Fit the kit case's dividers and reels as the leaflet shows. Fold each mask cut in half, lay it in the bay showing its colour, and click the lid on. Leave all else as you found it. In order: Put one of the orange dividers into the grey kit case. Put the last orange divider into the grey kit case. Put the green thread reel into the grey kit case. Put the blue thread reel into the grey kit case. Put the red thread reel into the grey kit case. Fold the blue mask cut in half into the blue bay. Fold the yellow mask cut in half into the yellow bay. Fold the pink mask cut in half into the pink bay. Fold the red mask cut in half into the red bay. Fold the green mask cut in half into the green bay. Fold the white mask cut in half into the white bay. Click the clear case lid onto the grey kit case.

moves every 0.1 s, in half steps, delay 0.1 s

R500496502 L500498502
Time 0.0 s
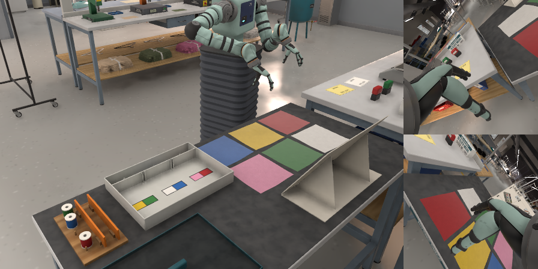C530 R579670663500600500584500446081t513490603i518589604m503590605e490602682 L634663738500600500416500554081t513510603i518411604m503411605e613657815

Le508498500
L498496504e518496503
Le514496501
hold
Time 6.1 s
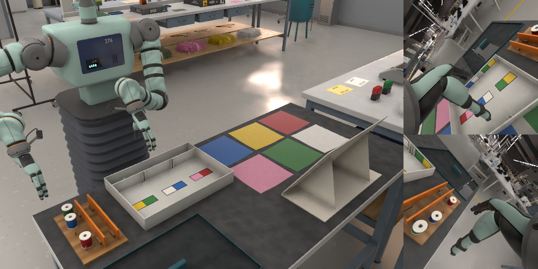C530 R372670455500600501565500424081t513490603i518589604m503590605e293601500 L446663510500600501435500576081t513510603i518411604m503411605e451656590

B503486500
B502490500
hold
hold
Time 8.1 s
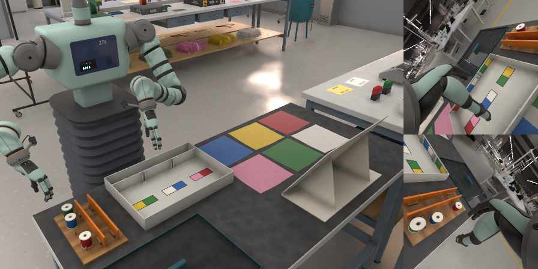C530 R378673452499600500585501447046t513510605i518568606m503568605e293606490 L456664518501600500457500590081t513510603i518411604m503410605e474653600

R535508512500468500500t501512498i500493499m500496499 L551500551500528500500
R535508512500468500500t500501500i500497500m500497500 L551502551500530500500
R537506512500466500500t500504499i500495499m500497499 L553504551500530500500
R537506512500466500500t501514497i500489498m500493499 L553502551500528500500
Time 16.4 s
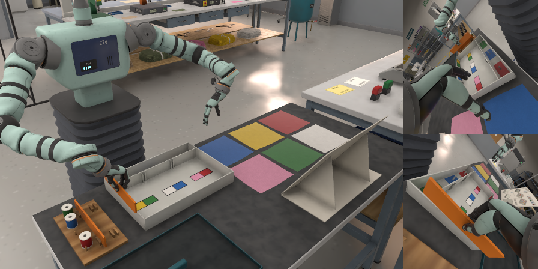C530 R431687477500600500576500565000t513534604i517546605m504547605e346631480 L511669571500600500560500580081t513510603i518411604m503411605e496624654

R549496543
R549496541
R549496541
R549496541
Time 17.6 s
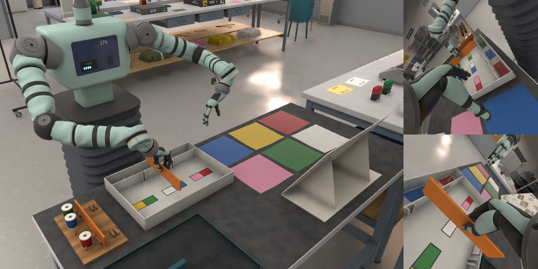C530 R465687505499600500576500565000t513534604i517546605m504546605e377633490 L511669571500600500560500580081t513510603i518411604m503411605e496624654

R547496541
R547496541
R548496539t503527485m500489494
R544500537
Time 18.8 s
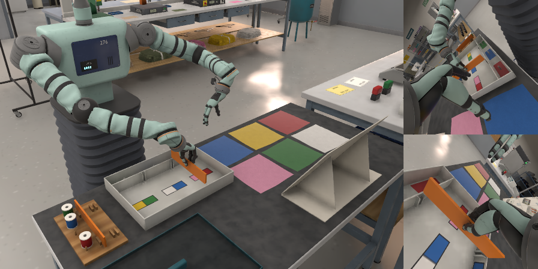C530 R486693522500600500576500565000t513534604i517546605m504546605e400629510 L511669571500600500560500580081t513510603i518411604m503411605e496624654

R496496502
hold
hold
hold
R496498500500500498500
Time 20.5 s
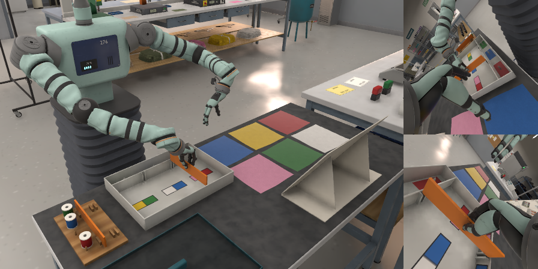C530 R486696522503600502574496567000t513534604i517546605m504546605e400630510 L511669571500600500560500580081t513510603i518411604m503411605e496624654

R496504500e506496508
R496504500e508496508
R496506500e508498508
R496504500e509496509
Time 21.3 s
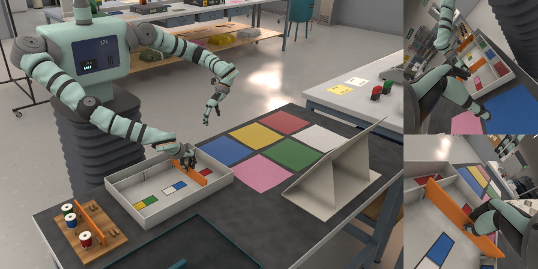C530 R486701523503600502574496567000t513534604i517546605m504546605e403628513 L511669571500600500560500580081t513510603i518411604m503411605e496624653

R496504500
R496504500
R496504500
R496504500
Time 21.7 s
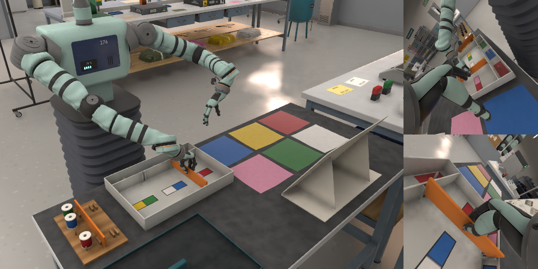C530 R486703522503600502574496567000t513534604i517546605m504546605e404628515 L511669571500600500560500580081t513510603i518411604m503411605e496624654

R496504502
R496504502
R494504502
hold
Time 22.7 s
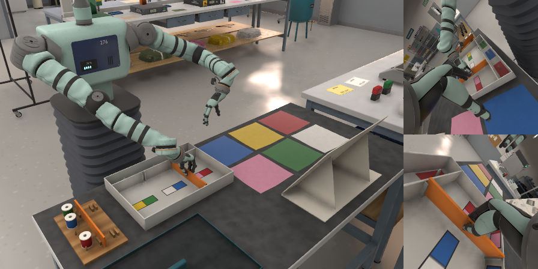C530 R486705523503600502574496567000t513534604i517546605m504546605e407627521 L511669571500600500560500580081t513510603i518411604m503411605e496624653

hold
L496498500
R496498502e500504500 L496500500e506488502
R496500502e498510500 L498502500e510484501
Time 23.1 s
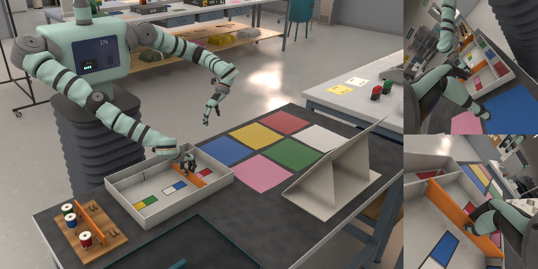C530 R486705523503600502574496567000t513534604i517546605m504546605e407627521 L511669571500600500560500580081t513510603i518411604m503411605e496624654

R494502500e496514498 L498502500e508490502
R494504500e496516498 L496502500e506494500
R496504500e496518498 L496504500e506496500
R496502500e496518498 L498504502e506498500
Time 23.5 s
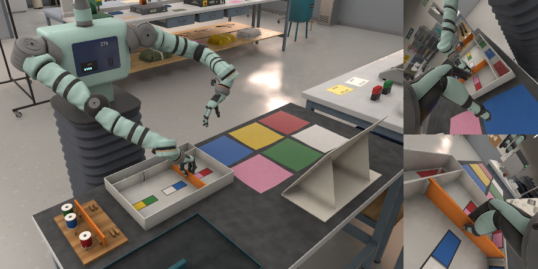C530 R486707523503600502574496567000t512534604i517546605m504546605e406630521 L511671571500600500560500580081t513510603i518411604m503411605e498622654

R496502500e496516500 L496504500e504500500
R494502502e498512504 L496504500e504500498
R494504502e500510504 L498502500e504500498
Re500508504 Le504498498
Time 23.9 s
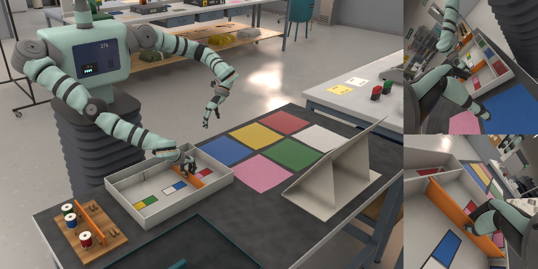C530 R486707523504600502574496567000t512534604i517546605m504546605e405634521 L511672571500600500560500580081t513510603i518411604m503411605e499621654

R498496500e502498502
Re502494500
hold
hold
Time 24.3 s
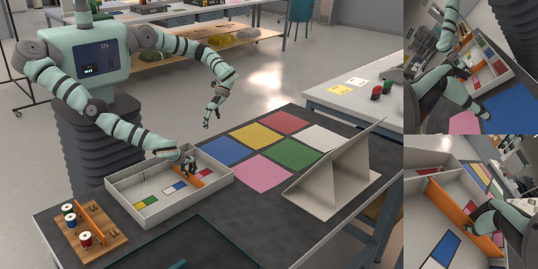C530 R486707522503600502574496567000t512534604i517546605m504546605e405634521 L512673571500600500560500580081t513510603i518411604m503411605e499621654

hold
Rt503525488
Rt501513495i500490496m500495497
Rt500500499i500501500m500501500
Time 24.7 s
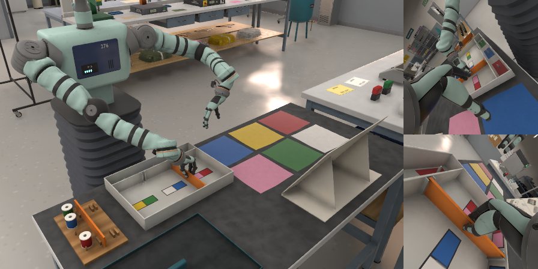C530 R486707522503600502574496567000t512534604i517546605m504546605e405634521 L511672571500600500560500580081t513510603i518411604m503411605e499621654

Rt500499500
Rt500499500i499502500m500502500
Rt500499500i500502500m500502500
Rt500498500i500503500m500503500
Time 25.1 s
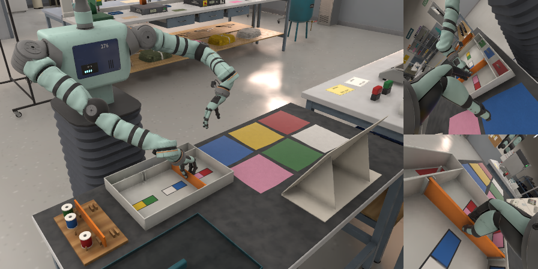C530 R486708523503600502574496567005t512531604i517548605m504548605e405634521 L511672571500600500560500580081t513510603i518411604m503411605e499621654

Rt500490500i500509500m500509500
Rt500489500i500509500m500509500
hold
Rm500504500
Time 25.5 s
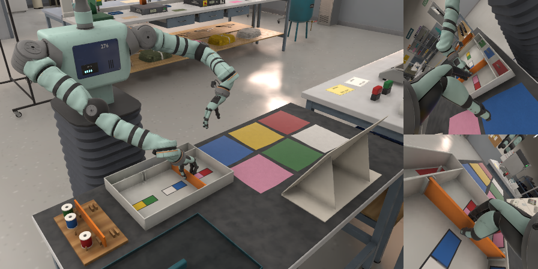C530 R486708523503600502574496567021t512523604i517556605m504556605e405634521 L511673571500600500560500580081t513510603i518411604m503411605e499621654

hold
hold
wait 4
R496484500
R496472500
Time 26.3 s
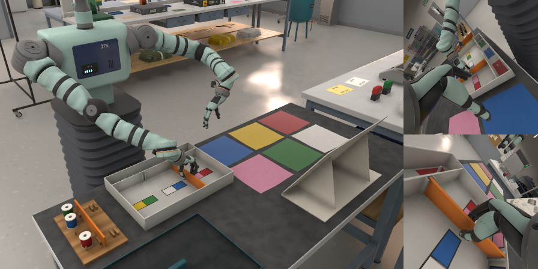C530 R486708523503600502574496567026t512520604i517558605m504559605e405634521 L511673571500600500560500580081t513510603i518411604m503411605e499621654

R494460500e474518472
R494448500e474508464
R492440496e475498455
R486438493e475490449
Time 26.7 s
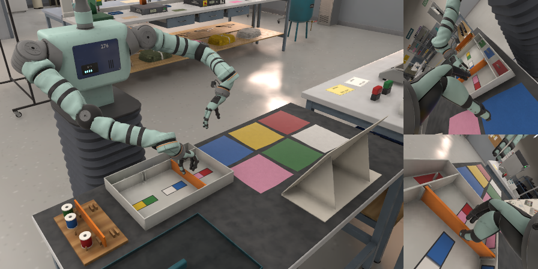C530 R486700522503600502574496567026t512520604i517558605m504559605e399638514 L511673571500600500560500580081t513510603i518411604m503411605e499621654

R469454480e465498450
R452474465e453508455
R441488455
R437494452
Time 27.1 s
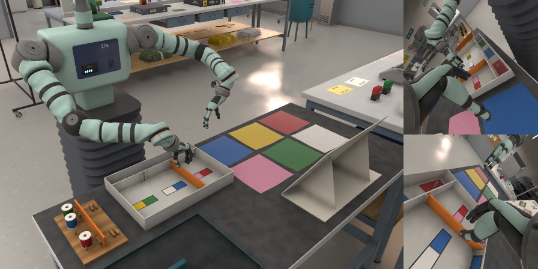C530 R480690518504600502574496567026t512520604i517558605m504559605e391639503 L511673571500600500560500580081t513510603i518411604m503411605e499621654

R437496452500502502500e444518471
R437496450
R439496450
R439496450
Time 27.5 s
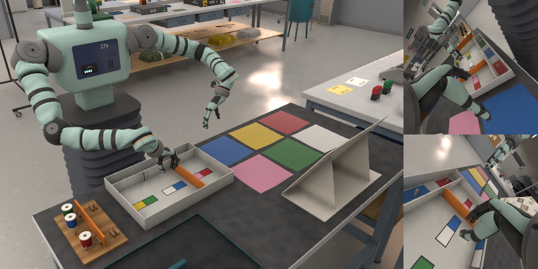C530 R467690507503600501575497566026t512520604i517558605m504559605e377643495 L511673571500600500560500580081t513510603i518411604m503411605e499621655

R437496452
R437496452500500502500
R437496452
R437496452
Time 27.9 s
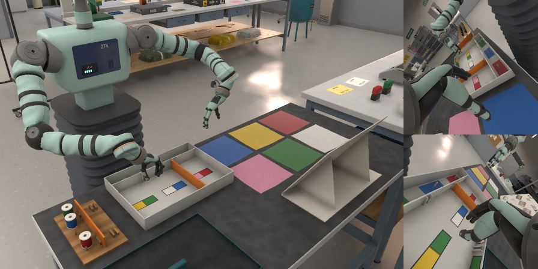C530 R453689496503600501575497566026t512520604i517558605m504559605e365643489 L511673571500600500560500580081t513510603i518411604m503411605e499621655

R439496452
R439496452500502502500
R437496452
R437496454
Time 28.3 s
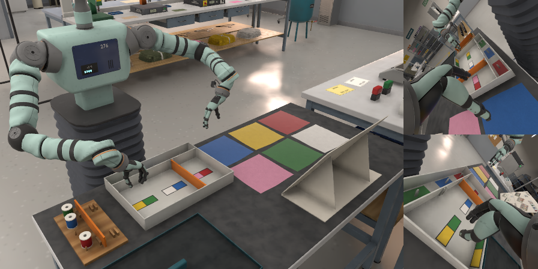C530 R440689485502600501576498565026t512520604i517558605m504559605e353642486 L511673571500600500560500580081t513510603i518411604m503411605e499621655

R437496452
R437496452
R439496452498500502500
R439496452
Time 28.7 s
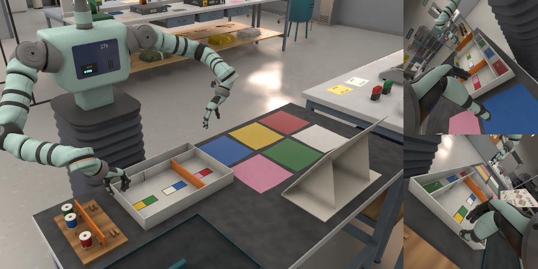C530 R427688474502600501576498565026t512520604i517558605m504559605e343639483 L511672571500600500560500580081t513510603i518411604m503411605e499621655

R439496454500502502500
R439496454
R445496459
R456496469
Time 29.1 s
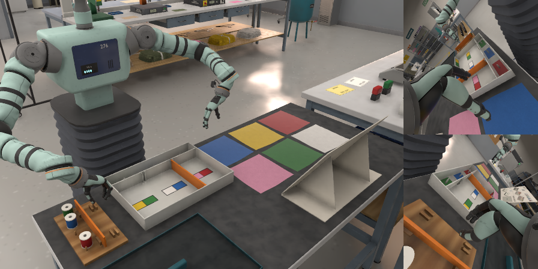C530 R413688463501600501576499565026t512520604i517558605m504559605e335636482 L511672571500600500560500580081t513510603i518411604m503411605e499621654

R468496476
R477498483
hold
R496496498
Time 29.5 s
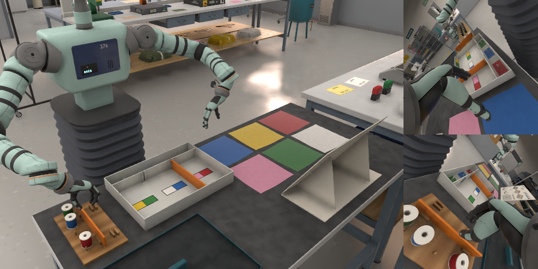C530 R406688457501600501576499565026t512520604i517558605m504559605e332635481 L511672571500600500560500580081t513510603i518411604m503411605e499621654

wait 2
R498498502
hold
R498498502
R500500504
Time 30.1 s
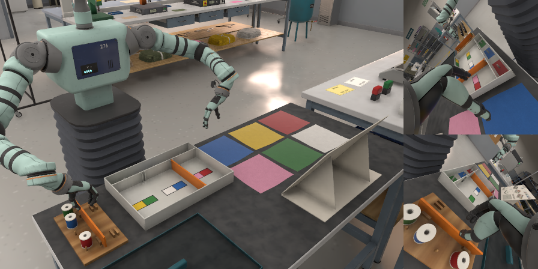C530 R405688457500600501576499565026t512520604i517558605m504559605e331634481 L511672571500600500560500580081t513510603i518411604m503411605e499621654

hold
hold
hold
R498500500 L498494500
R498508500e502512502 Le502506500
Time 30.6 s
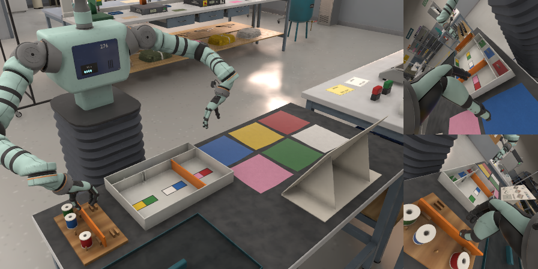C530 R406688457500600501576499565026t512520604i517558605m504559605e331635481 L511672571500600500560500580081t513510603i518411604m503411605e499621654

R498516502e500522500 L498496502e504510502
R498524502e498530496 Le506510504
R498528500e498532494 Le508510504
R498530500e498534494 Le508512502
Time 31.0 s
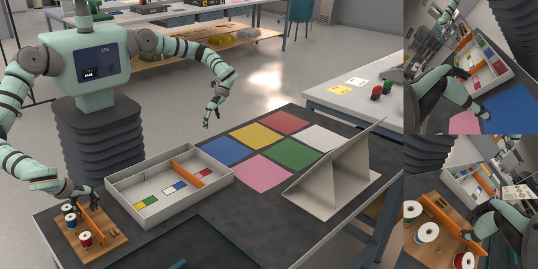C530 R406693457500600501576499565026t512520604i517558605m504559605e331639481 L511672571500600500560500580081t513510603i518411604m503411605e500622655

R498528500e498532494 Le508510502
R498524502e498526494 L498496500e506510502
R498516502e498520496 L498498502e506508500
R498506500e500510498 L498498502
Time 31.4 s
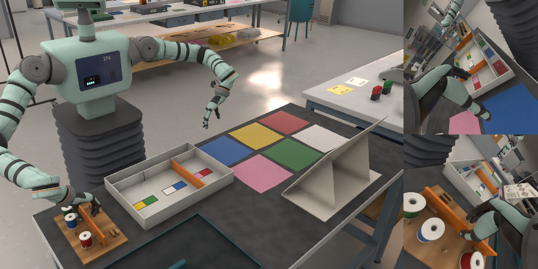C530 R406700457500600501576499565026t512520604i517558605m504559605e330646480 L511672571500600500560500580081t513510603i518411604m503411605e501624656

hold
hold
hold
hold
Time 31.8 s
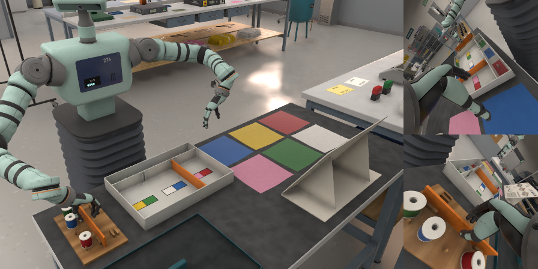C530 R405701457501600500576499565026t512520604i517558605m504559605e330647480 L511672571500600500560500580081t513510603i518411604m503411605e502625656

R500504500
R500510500498500500500
R500512500
R500512502500498502500
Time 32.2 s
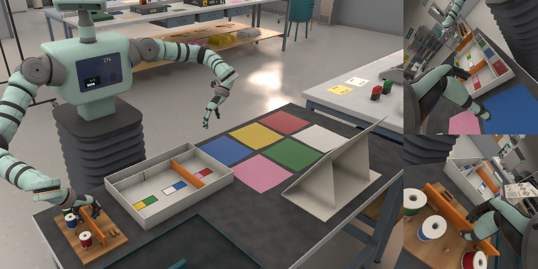C530 R406702457500600500576500565026t512520604i517558605m504559605e331648480 L511672571500600500560500580081t513510603i518411604m503411605e502625656

R500512502
R500510500
hold
R498500502
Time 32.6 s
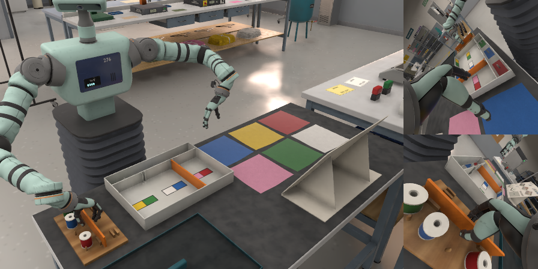C530 R406705457499600500576500565026t512520604i517558605m504559605e332649480 L511672571500600500560500580081t513510603i518411604m503411605e502625656

R498498502
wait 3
Rt500505500i500494500m500496500
hold
Rm500495500
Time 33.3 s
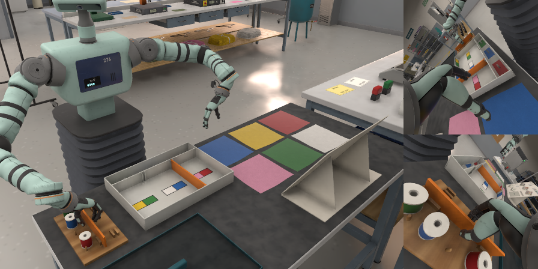C530 R406705457499600500576500565023t512522604i517556606m504557605e332649481 L511672571500600500560500580081t513510603i518411604m503411605e502625656

Rt500504500i500494500m500495500
Rt500503500i500494500m500495500
Rt500503500i500494500m500495500
Rt500504500i500494499m500495500
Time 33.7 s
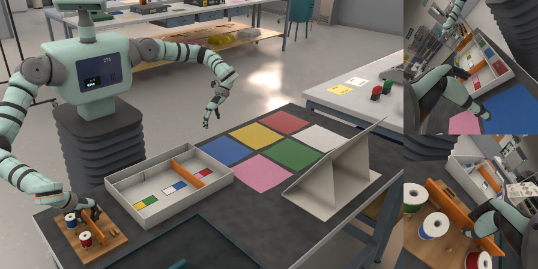C530 R406705457499600500576500565012t513526604i517549606m504552605e332649481 L511672571500600500560500580081t513510603i518411604m503411605e502625656

Rt500504500i500494499m500495500
Rt500504500i500499500m500495500
Rm500495500
Rt500499500m500495500
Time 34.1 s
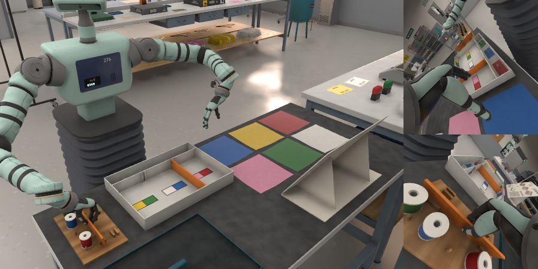C530 R406705457499600500576500565004t513529605i517546606m504546605e332649481 L511672571500600500560500580081t513510603i518411604m503411605e502625656

Rt501511496i500491496m500497498
Rt503522491i499484493m500494496
Rt504530485i498479490m500491494 L498496500
Ri498481490
Ri497480490
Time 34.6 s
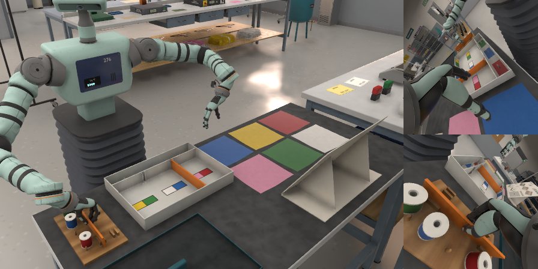C530 R406705457499600500576500565001t513531604i519544605m503545605e333649481 L511672571500600500560500580081t513510603i518411604m503411605e502625656

Ri497480489
hold
Rm502490494
R498492500
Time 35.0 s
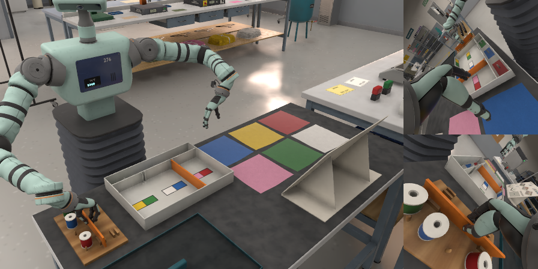C530 R406705457499600500576500565000t513532604i518544605m502545605e333649481 L511672571500600500560500580081t513510603i518411604m503411605e502625656

R498484500
R496472500
R496460500
R498450500
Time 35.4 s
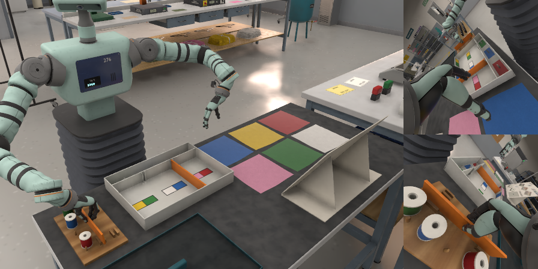C530 R406702457499600500576500565000t513532604i518544605m505545605e331648480 L511672571500600500560500580081t513510603i518411604m503411605e502625656

R498442500500498498500
R504442506
R513452513
R525466523500500500500
